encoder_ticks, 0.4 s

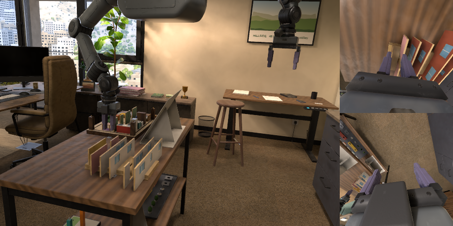R joints -33 127 9 125 -49 9 143, 367 -388 480, 0 0 -100, 0 -100 0, 94. L joints -2 60 -104 113 23 -52 -82, -34 260 150, 0 0 -100, 33 -95 0, 28. Torso joints 765. Base. Camera -880 -625 544, 81 53 -25, 55 -83 5
1669,3491,2151,3473,1489,2150,3671,94,2031,2729,861,3334,2308,1457,1115,28,765,0,0,2048

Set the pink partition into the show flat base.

1666,3491,2152,3472,1490,2149,3671,94,1962,2589,754,3251,2568,1430,987,28,766,0,0,2048
